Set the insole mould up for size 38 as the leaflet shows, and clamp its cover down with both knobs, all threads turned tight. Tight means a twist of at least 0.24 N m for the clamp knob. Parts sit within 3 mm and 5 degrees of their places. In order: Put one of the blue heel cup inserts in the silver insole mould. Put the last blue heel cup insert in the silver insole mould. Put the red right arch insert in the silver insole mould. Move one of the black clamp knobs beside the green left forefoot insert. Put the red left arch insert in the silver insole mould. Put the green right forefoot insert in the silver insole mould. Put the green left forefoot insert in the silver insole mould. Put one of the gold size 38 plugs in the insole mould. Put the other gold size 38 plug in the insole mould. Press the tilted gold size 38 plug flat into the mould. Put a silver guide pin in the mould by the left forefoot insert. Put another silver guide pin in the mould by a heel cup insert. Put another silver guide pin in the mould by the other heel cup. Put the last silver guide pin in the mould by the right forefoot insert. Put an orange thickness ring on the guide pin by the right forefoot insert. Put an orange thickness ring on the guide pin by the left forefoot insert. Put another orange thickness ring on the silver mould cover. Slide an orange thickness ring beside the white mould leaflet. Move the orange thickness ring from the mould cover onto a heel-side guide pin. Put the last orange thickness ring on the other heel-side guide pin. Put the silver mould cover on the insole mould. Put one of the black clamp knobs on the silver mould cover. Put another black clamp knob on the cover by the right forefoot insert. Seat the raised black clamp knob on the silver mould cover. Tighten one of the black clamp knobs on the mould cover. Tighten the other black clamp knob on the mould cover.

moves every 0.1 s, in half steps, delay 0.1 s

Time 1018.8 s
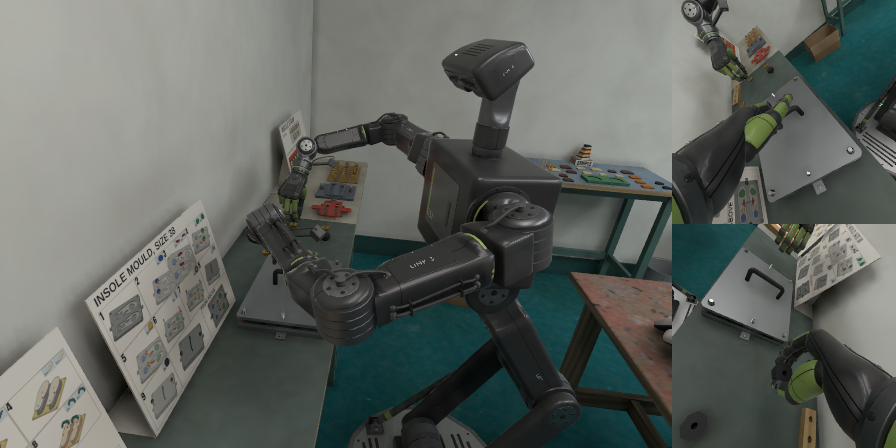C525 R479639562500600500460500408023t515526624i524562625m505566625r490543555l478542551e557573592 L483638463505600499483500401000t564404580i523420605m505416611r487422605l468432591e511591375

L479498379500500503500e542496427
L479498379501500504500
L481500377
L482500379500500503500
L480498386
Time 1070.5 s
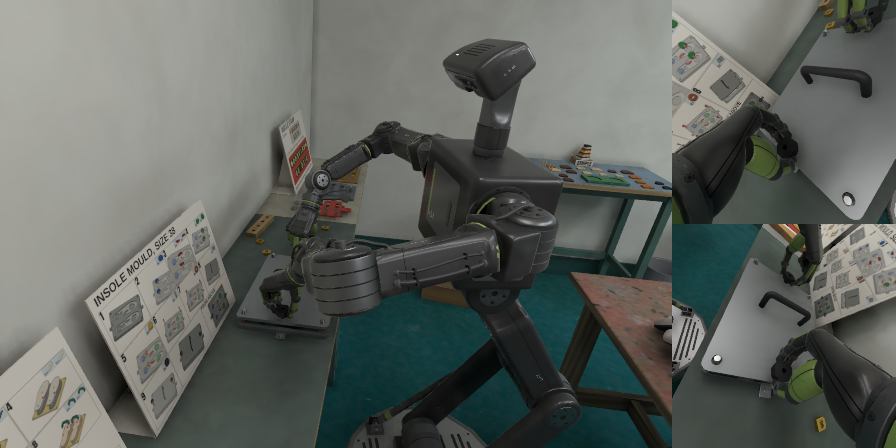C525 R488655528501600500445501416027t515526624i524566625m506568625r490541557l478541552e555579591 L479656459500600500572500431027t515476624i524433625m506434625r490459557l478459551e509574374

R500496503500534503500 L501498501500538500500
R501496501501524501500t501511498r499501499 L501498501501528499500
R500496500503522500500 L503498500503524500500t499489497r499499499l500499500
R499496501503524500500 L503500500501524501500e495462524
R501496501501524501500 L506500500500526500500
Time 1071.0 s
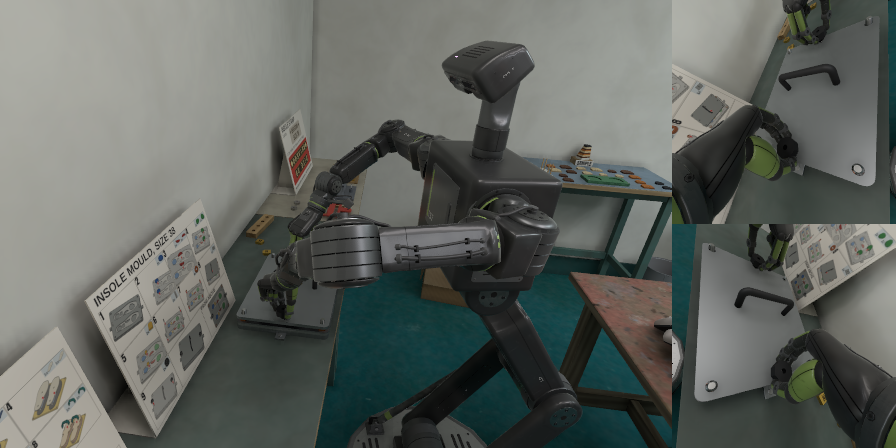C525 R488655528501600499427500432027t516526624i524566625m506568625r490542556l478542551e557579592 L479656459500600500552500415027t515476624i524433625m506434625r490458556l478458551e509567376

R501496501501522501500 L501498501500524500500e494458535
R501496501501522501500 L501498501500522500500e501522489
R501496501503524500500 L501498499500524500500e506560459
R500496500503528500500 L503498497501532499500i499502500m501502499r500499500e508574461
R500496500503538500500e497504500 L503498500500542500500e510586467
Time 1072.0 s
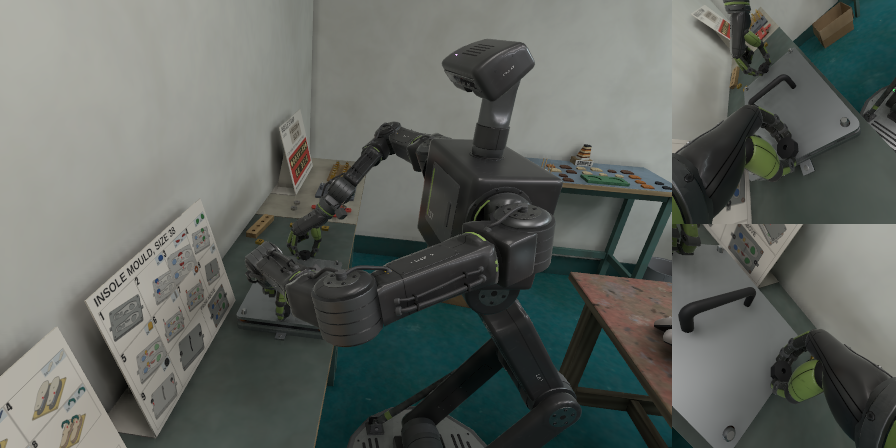C525 R488655528500600500400500491027t516526624i524566625m506568625r490542556l478542551e555580591 L479657459500600500484500401027t514476624i523433625m506434625r490457556l478458551e511587374

R500496500500604500500 L503498500500612500500
R500496500500610500500 L503498500500616500500
R501496501501610499500 L504498499499616501500i500505499m500504499
R503496500501608499500e418544436 L506498500499618501500e489484631
R504496499501598499500 L504496499497606500500
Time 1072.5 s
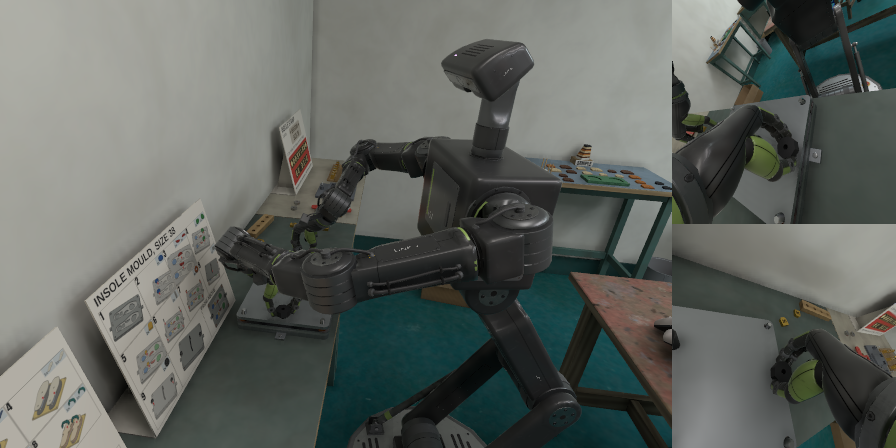C525 R488655528500600499436501577026t516525625i524566625m506567625r490542556l478542551e535593580 L479657459500600502408500462027t515475624i524433625m506434625r490457556l478458551e506593399

R504496499503580497500e444508453 L504496499496586501500
R504496499503550497500e460490471 L504496499497554503500
L503496497499522501500
Lt500489498i499507498m500504499
R504496499500500500500
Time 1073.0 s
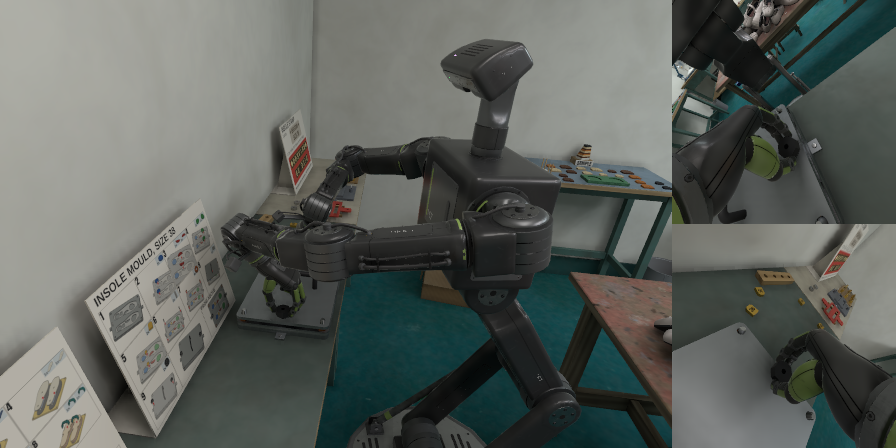C525 R488655529500600500480500598027t516525625i524566625m506567625r490542556l478542551e523596571 L479657460501600501401501514026t515475624i524433625m507434625r490457556l478458551e506590416

hold
hold
Rt500512497r500501500
hold
L503496494
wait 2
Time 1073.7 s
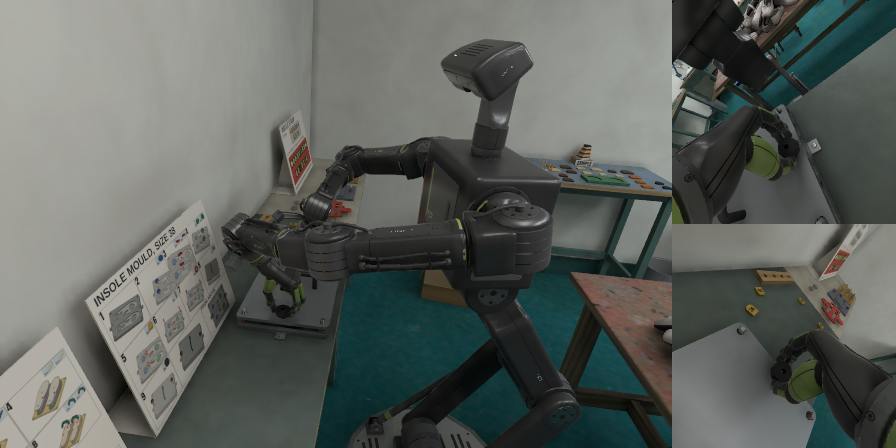C525 R488655529500600500480500598026t516525624i524566625m506567625r490543556l478542551e523596571 L479657460500600501401500514026t514475624i524433625m507434625r490457556l478458551e506590417

R504496499500494500500t500510498i499495499m500496499 L503498494499496501500t501491498i499505499
R506498500500486500500t500504499i500498499m500498499 L502498493499490501500t501496499i499502499m500502499
R506498500500470500500t500499500i500501500m500501500 L502496493500474500500t500501500i500499500m500499500
R504496499500452500500t499497500i500503500m500503500 L502498493500454500500t501503500i500497500m500497500
R504496499500422500500t498496500i500505500m500505500 L502498493500428500500t501504500i500495500m500496500e499508433
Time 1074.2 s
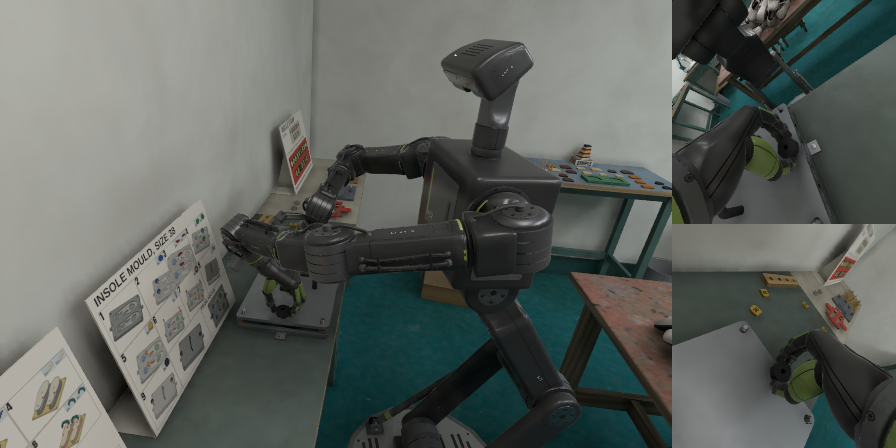C525 R488655529500600500470500595028t517524625i524567625m506568625r490543556l478542551e525595572 L479656459500600500400500505028t513476624i524433625m507433625r490457556l478458551e506590414

R503498497500394500500t498495500i500508500m500506500r500498503l500499501 L503498494501404501500t502506500i500493500m500492499r500502503l501502502
R503498497500382500500i500506500r500497504l501498505 L503498497503392500500t501504500i500495500m500492499r500503504l500501503e508510387
R504496499500382500500t499498500r500498506l500499504 L503498500501390499500t501501500m500495500r500502506l501502505
R504496499499386501500l500499502 L503498500501396499500m500500501l500501504
R503496500499392501500r500500504l500500502 L503498500503402500500l500500502e527494405
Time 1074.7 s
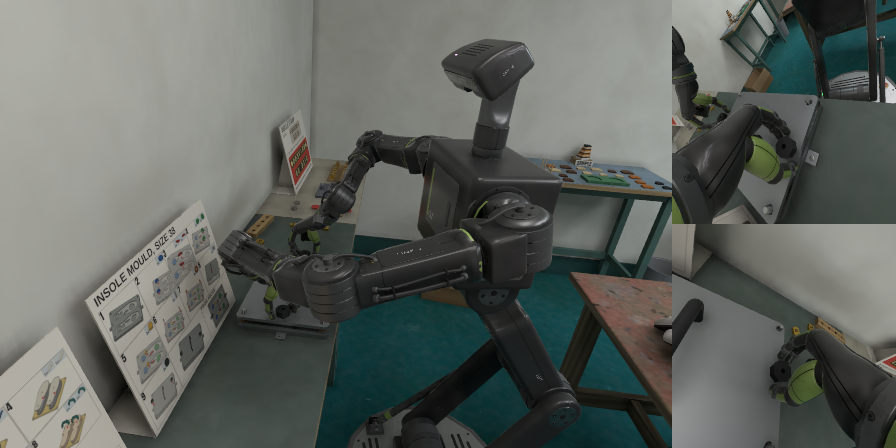C525 R488655529501600501407501536042t515518625i524575625m506575625r490540561l478540555e543585586 L479657458500600499430499429043t514482624i524425625m507423625r490460561l478460554e507592390

R503498500499406501500r500500502 L501498499503412500500r500500502l500500502
R501496499499424501500t500501500r500500502 L501496499503430500500r500500502e514474450
R501498499499434501500r500500502l501500502 L503498500503440500500r500500502e506452465
R500496500499438501500 L503498500501442501500r500500502l501500501e495432486
R501498501499446501500 L501498499501448501500l501500501e492424500
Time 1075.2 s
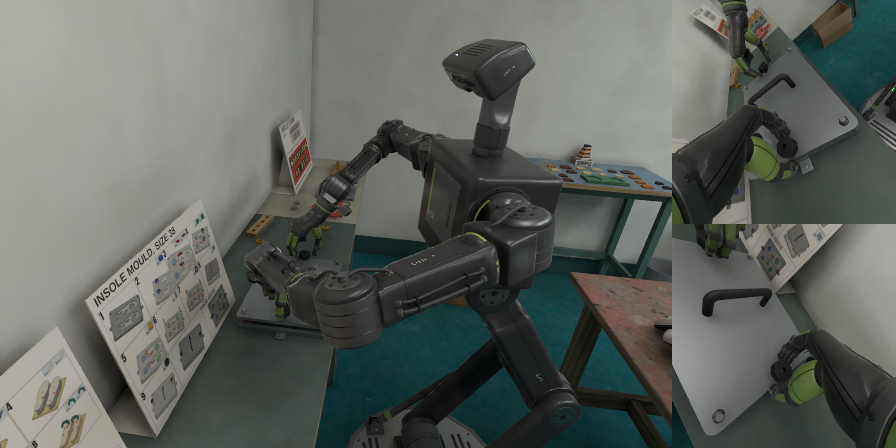C525 R488655528501600501409501458041t515519625i524575625m506575625r490540565l478540557e557579592 L479657459500600500496500400041t515481624i524425625m507425626r490460565l478460558e511586373

R500496500499452501500l500500501 L501498499501456501500
R501498499500456500500l500499501e494498500 L501498499500458500500l500501501e492438518
R501498499500456500500 L503498497500458500500e492444524
R501498499500456500500 L504498499500460500500
R501498499500450500500 L506500500501454499500
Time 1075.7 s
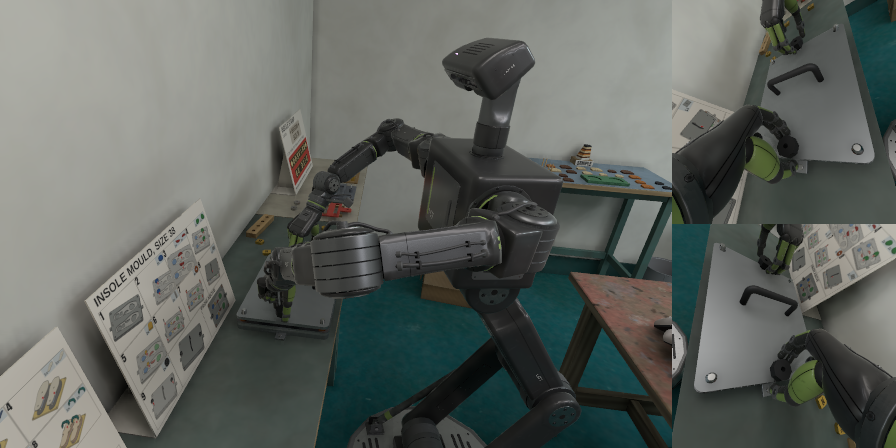C525 R488655529500600501437501422041t515519625i524575625m506575625r490540566l478539559e556578591 L479656459500600500538500407041t515481624i524425625m507425626r490460566l479461560e509568375

R503498497500436500500 L501498499501438499500
R502498496499424499500e451506485 L497496497501428501500
R502498496499412499500 L497496500500418503500
R500498497500398500500 L500496500501404501500e490554539
R501500499500388500500 L501498501501394501500
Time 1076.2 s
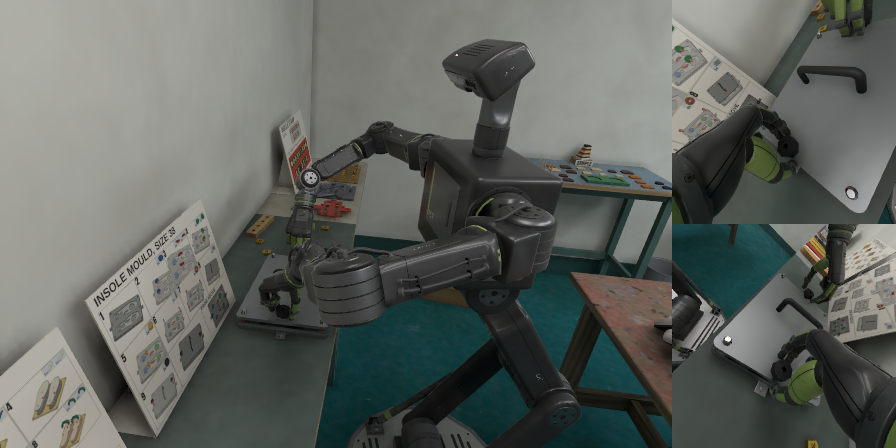C525 R488655529500600500503500400041t515519625i524575625m506575625r490540566l478539559e542581586 L479657459501600500587499450041t515481624i524425625m507425626r490460566l478461560e510583375

R501498499499382499500 L501498501501390501500e480544583
R503498497500390497500 L503498500500390500500
R503496497501406499500e434504451 L504498499499390499500e488538597
R501496499503436500500 L507498499499400499500
R503498500503470500500 L507498499497416500500e499528574
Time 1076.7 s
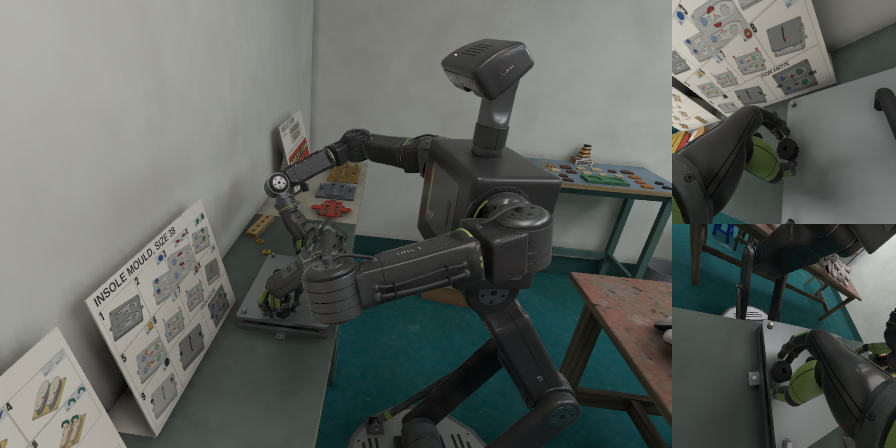C525 R488655528500600499580499440041t515519625i524575625m506575625r490540566l478539559e526584576 L479657459500600501593499538041t515481624i524425625m507425626r490460566l478461560e507593393

L507500499497440500500e500514551
L503498500499472499500
L501498499
R500498497
hold
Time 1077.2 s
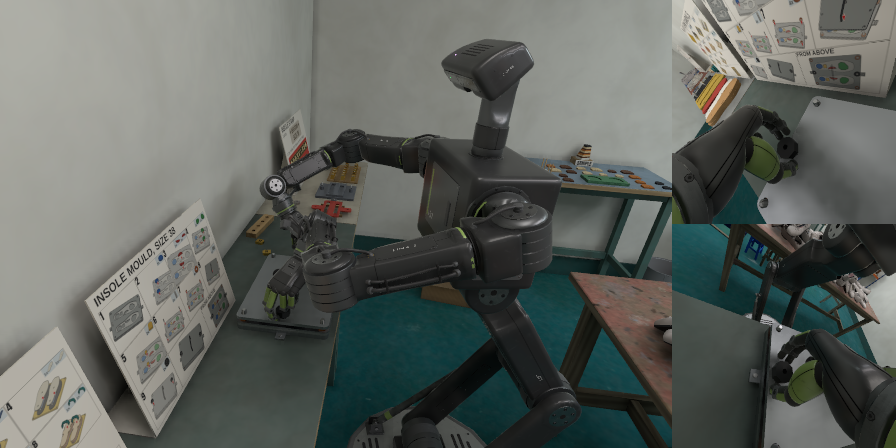C525 R488655529500600500587500451041t515519625i524575625m506575625r490540566l478539559e523584574 L479656459500600500567500574041t515481624i524425625m507425626r490460566l478461560e507596403

hold
hold
L501498501
hold
hold
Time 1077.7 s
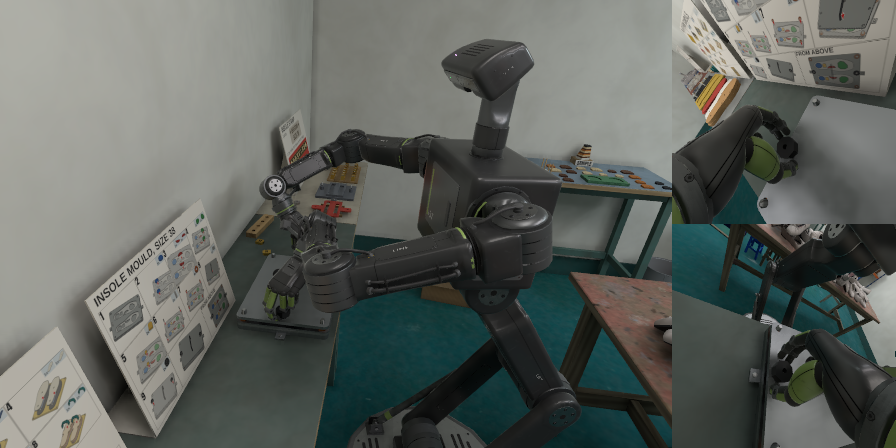C525 R488655529500600500587500451041t515519625i524575625m506575625r490540566l478539559e523584574 L479657459500600500567500574041t515481624i524425625m507425626r490460566l478461560e507596403

hold
R503496497t500506500i499495500m500496500 L501498499t500496500i500505500m500506499
R503494494
Rt500505500i500495500m500496500 Lt500496500i500505500m500506499
Rt500500499i500495500m500496500 Lt500497500i500505500m500505500
Ri500495500m500496500 Lt500497500i500505500m500501500
R501498499500504500500i500495500m500496500 L501498499500504500500t500500501i500505500m500499500
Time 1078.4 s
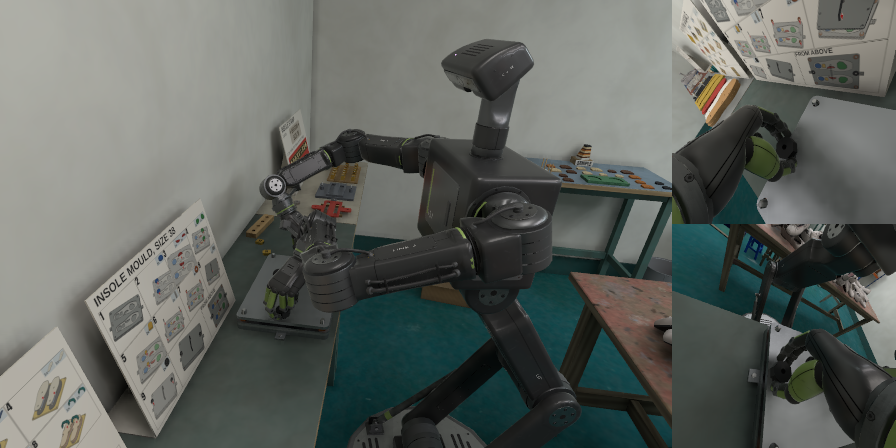C525 R488654528500600500587500451031t515523624i524568625m506569625r490540566l478539559e523584574 L479657460500600500567500574030t515477624i524432625m507431625r490460566l478461560e507596404

R503498500500522500500t500499500i500500499m500496500 L503498500500520500500t500499500i499500500m500501500
R503498500501546501500t500501500i500499500m501500500 L501498499500542500500t501495499i499502499m500504499r500500499l501499499e496480471
R501498499501578501500t500505499i499497499m500498499r500500499l500500499 L501498499501572501500t501494499r500500497l501500497
R501498499500604503500t501509498i499494499m500496498r500500497l501500497e570488550 L501498499501596501500t500493499i500504499m500504499l501500497e500458425
R500498500500616503500t501510498i499494498m499494498 L501498499500608500500t500493498r500500497l501500497
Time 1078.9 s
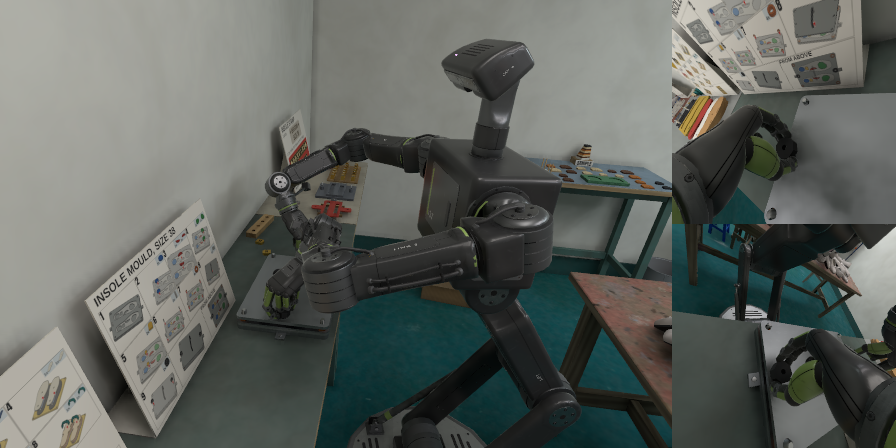C525 R488654528501600501566500425029t515523624i524567625m507568625r490540566l478539559e529583579 L479657460500600500587500550029t515476624i523433625m506432625r490460565l479461558e506593397

R500496500500616503500i499494499r500500497l501501497 L501498499500608500500t500492498r500500497l501500497e513460416
R501496501500606503500r500500497 L500498500500596500500t500491498m500504499
R500496503500594503500i499493499m500494498r500500497l501501498 L500498500500586500500t500490498i499504499r500500497l500500498e514466444
R500496503500584500500i499493498r500500497l500500498 L499498499500578500500t500489498m500505499l500500498
R501496501501572501500t500508499l500500498 L499498499503566500500r500499497l500499498e509464471
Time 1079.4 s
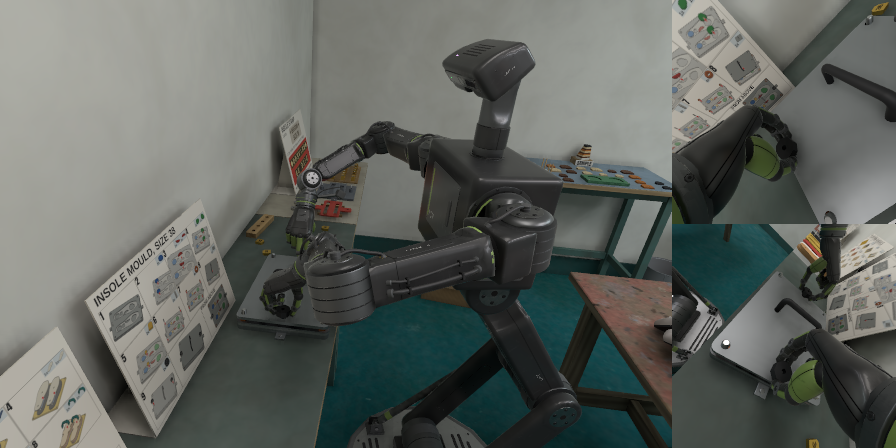C525 R488654528500600500474501403027t515525624i524567626m506568625r490540561l479540555e549579589 L479657460500600499592500461028t516476624i524434625m506433625r490460560l479461554e509582378

R501496501500564503500r500501497l500500498 L500498497501556499500t499489498m500504499
R501496501500560503500 L501498499500554500500
R501496501501556501500 L501498499500552500500r500499499l500499499
R501496501501548501500r500501499l500501499 L501498499501544499500
R501496501501540501500 L501498499501536499500e491444532
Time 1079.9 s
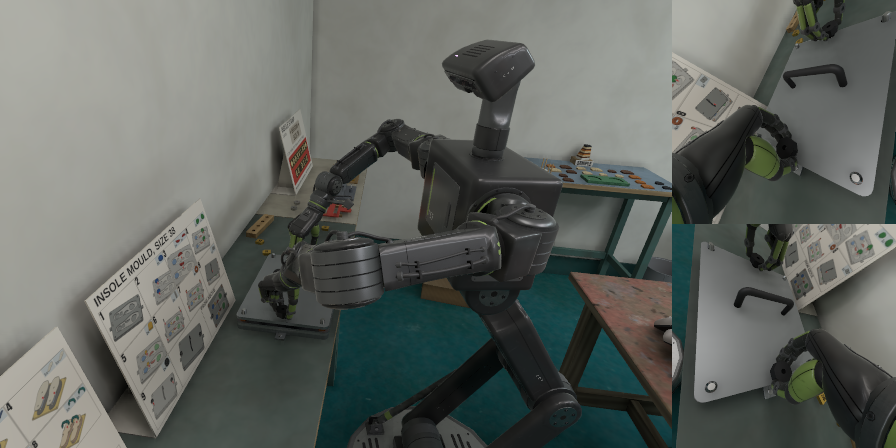C525 R488655528501600500425500434027t515526624i524567625m507568625r490541558l479540552e557578592 L479657459500600500558500419028t516476624i523434625m506433625r490459557l479460552e509572374

R501496501501538501500 L501498499500534500500r500499499l500499499e493452531
R501496501501536501500r499501499l500501499 L499498499499532501500t498491498e495486518
R501496501501536501500 L500498500500532500500t498490497r499499499
R501496501501536501500 L501498499500534500500t498489497r499499499
R503494500503546500500 L501498499500544500500
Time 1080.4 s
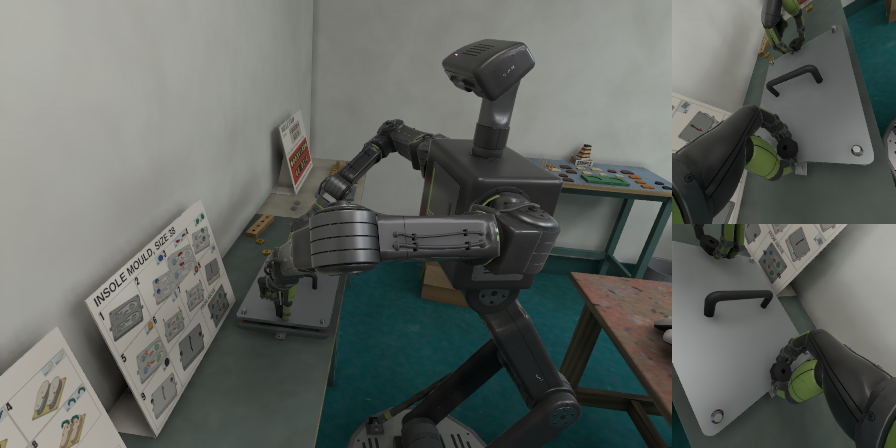C525 R488655528500600500407500464027t515526624i524567625m507568625r490542556l478542551e556579591 L479657459500600500530500405028t515476624i524434625m507434625r490458556l478458551e508565378

R503494500501562499500 L501498499500558500500e512612478
R501496501501574501500 L503496497500568500500e510618499
R503496500501586501500 L502496496501578499500
R503496500501602501500e411536459 L502498496500594500500
R503496500500614500500 L503498497500606500500
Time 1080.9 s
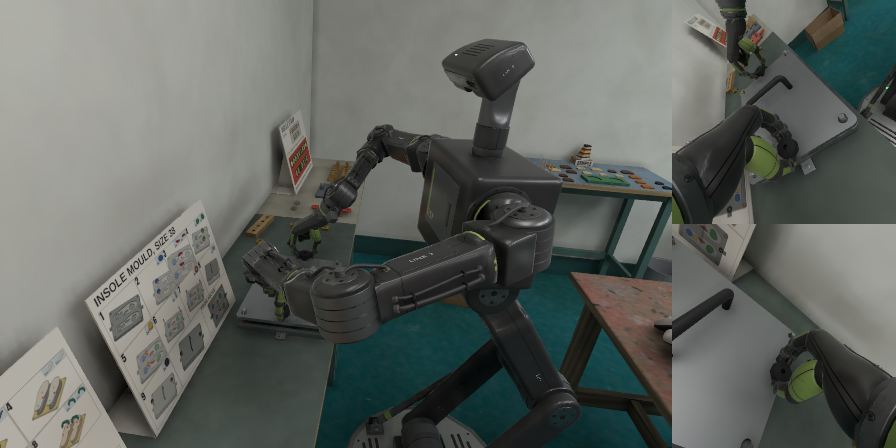C525 R488655528500600499402500522027t515526624i524567625m507568626r490542556l478542551e547584588 L479657459500600500477500403027t515475624i524433625m507433625r490457556l478458551e510588376

R503496500501620499500 L503498497499612499500
R504496499504612499500e418542436 L504498496499614499500
R504496499504594499500 L504496496497612500500
R504494499503568500500 L504496496497604500500t498492498i500506498
R506494497501534499500 L504496496497590500500
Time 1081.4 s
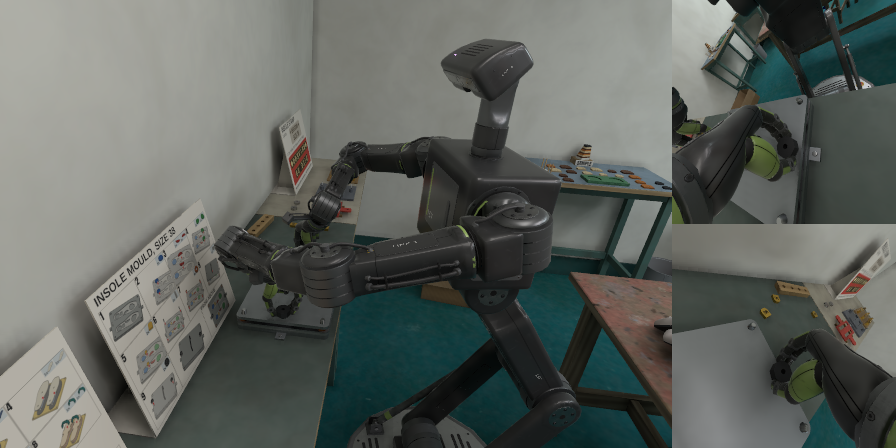C525 R488655529500600500465500594027t515525624i524566625m507568625r490542556l478542551e525594573 L479657459500600501406500467027t515474624i524432625m507433625r490457556l478458551e505591403

L504496496497566500500e505488568
L504496496497532500500
hold
L504496496499502501500
R504496499t498508498r500501499 Lt500496500i499504500m500503499
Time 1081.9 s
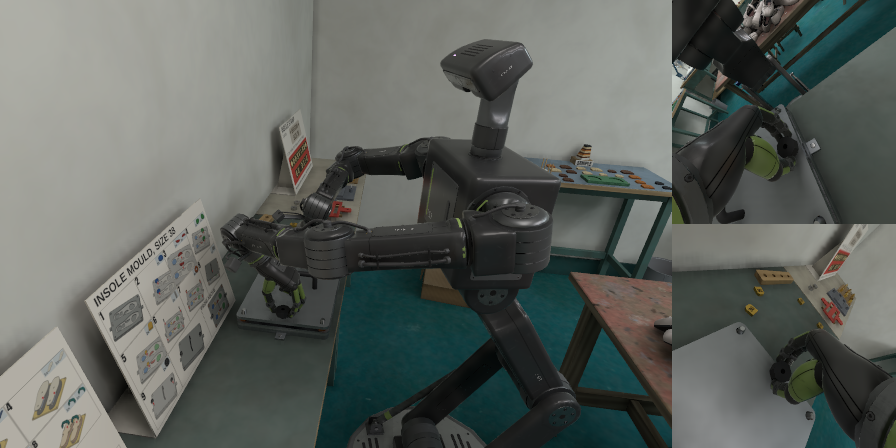C525 R488655529501600500480500598027t516525624i524567625m507568625r490542556l478542551e523596571 L479657459500600501401500514027t514474623i525433625m507433625r490457556l478458551e506589417

hold
R504496499500496500500t499505499i499496499m500497499 L503496497500498500500t500497499i499502499m500502499
R504498499500492500500t500501500i500499500m500499500r500499500 L502498496500494500500t500499499i500500499m500501500
R503498497500482500500t500498500i500502500m500502500 L503498497500482500500t500501499i501498499m500498500
R503498497500466500500t500496500i500504500m500504500 L503498497500466500500t500504500i501496500m500496500
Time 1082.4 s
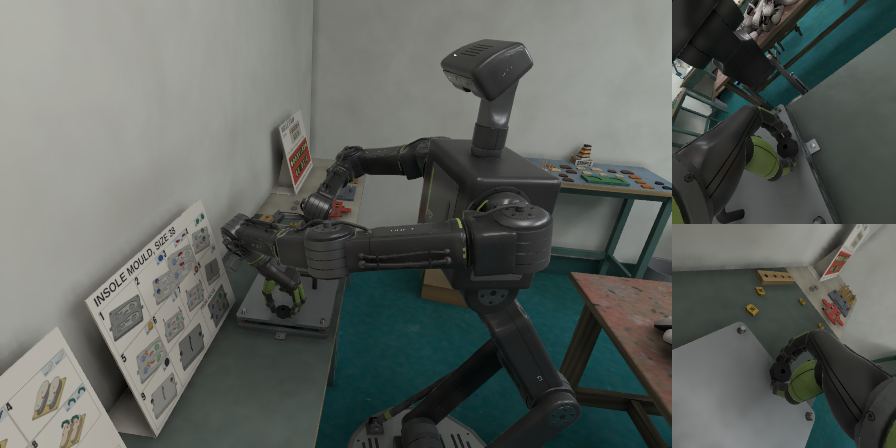C525 R488655529501600500477500597029t517524624i524567626m507568626r490542556l478542551e524596572 L479657459500600500401500511029t513476623i524432625m507432626r490457556l478458551e505590416

R501498499500442503500t499493500i500508500m500507500r500499502l500499501e525472531 L503498497500446500500t500504500i500495500m500495500
R501496499499412501500t499495500r500499506l501497503 L503498497500418500500i500497500
R501496499500394500500t499498500i500503500m500503500r500499505l500499504 L503498497501398501500t501502501i499498501m500496500r500500503l500501503e504508391
R504496499500388500500l501499503 L503498497501392501500m500498500r500501504
R504496499499388501500r500500502l501500505 L503496497501392499500i499499501r500502507l501502506
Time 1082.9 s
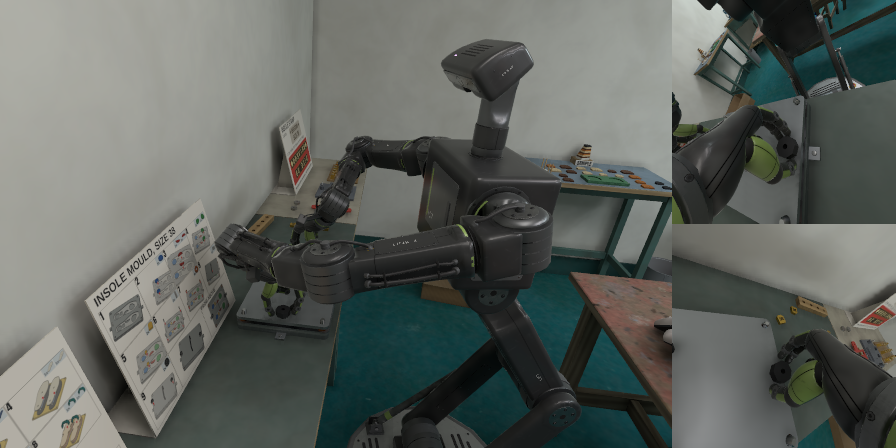C525 R488655529501600500426501567042t515518624i524575626m507575626r490541561l478540554e533589581 L479657459499600500411499454039t513480624i525427625m507426626r490458557l478459551e505591399

R503496500499386501500r500500502 L503498497503390500500t501501500i500499500l500501503e525496394
R503498500499394501500r500500502l500500504 L501498499503398500500r500500503l500500502
R501498501499412501500r500500502 L503498500503414500500r500500502l500500502e517472436
R501498501499426501500r500500502 L503500500501428501500r500500502
R500496500499434501500r500500502 L501498499501434501500e504450472
